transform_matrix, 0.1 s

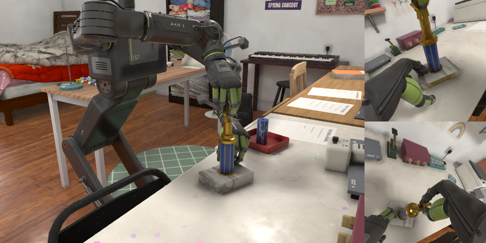R 561 -174 961, 1 1 -100, 82 -58 1, 3, tips 9 39 123, 22 52 123, 8 62 126, -10 43 56, -22 42 51. L 527 -112 790, 5 -48 -87, -88 38 -26, 59, tips 15 -10 125, 24 -83 125, 7 -85 125, -10 -40 66, -21 -40 59. Base. Camera 944 -902 1211, -56 76 -32, 81 59 -2
right matrix: 0.577 0.817 0.010 0.561 0.817 -0.577 0.005 -0.174 0.010 0.005 -1.000 0.961; gripper: 0.003; thumb: 0.009 0.039 0.123; index: 0.022 0.052 0.123; middle: 0.008 0.062 0.126; ring: -0.010 0.043 0.056; little: -0.022 0.042 0.051
left matrix: -0.464 -0.885 0.050 0.527 -0.785 0.384 -0.485 -0.112 0.410 -0.264 -0.873 0.790; gripper: 0.059; thumb: 0.015 -0.010 0.125; index: 0.024 -0.083 0.125; middle: 0.007 -0.085 0.125; ring: -0.010 -0.040 0.066; little: -0.021 -0.040 0.059
base: 0.000 0.000 0.000

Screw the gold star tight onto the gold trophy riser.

right matrix: 0.580 0.814 0.004 0.560 0.814 -0.580 0.008 -0.174 0.008 -0.001 -1.000 0.961; gripper: 0.000; thumb: 0.016 0.053 0.119; index: 0.022 0.048 0.122; middle: 0.006 0.051 0.122; ring: -0.010 0.042 0.056; little: -0.021 0.041 0.051
left matrix: -0.457 -0.888 0.039 0.526 -0.790 0.386 -0.476 -0.110 0.407 -0.249 -0.879 0.785; gripper: 0.058; index: 0.023 -0.084 0.125; middle: 0.006 -0.081 0.126
